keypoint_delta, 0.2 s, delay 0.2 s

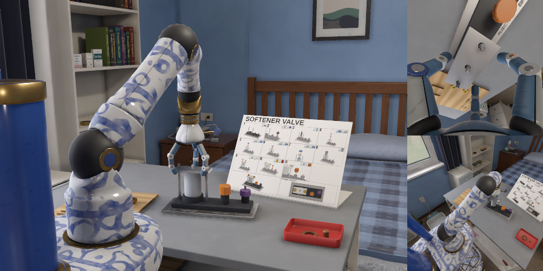R -48 368 1366, 0 100 0, -25 0 -97, 91, tips 0 -56 147, 46 26 147, -45 26 146. Base. Camera 510, 0 19 98, 100 2 0

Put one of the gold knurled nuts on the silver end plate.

R500473500499500495501500504t500502500i500500500m500500500
